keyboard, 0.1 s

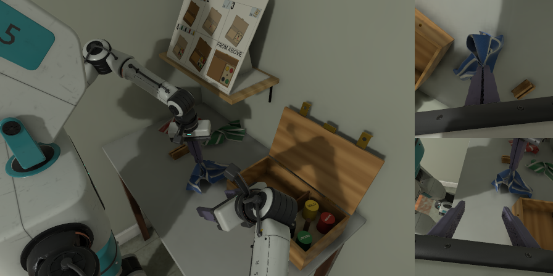R -11 594 442, -42 70 58, 82 0 58, 80. L -67 675 694, 12 98 13, -99 10 10, 2. Base. Camera 818, -4 64 77, 100 5 0

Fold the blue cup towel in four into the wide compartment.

L> a6 r7 k2 q2 x2
